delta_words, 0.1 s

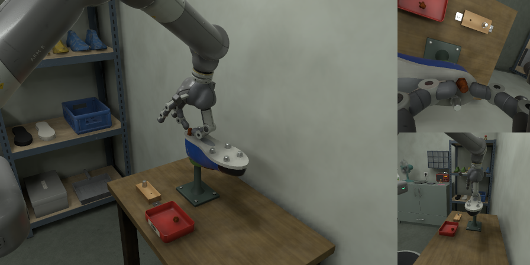R -26 412 922, -19 97 17, -72 -26 65, 17, tips 0 -22 158, 30 98 175, 0 18 160, -30 98 175. Camera 644, 0 41 91, 100 0 0

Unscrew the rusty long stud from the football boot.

R up 1 cw 23 open 2t500500499i500516490m500502500r500517490
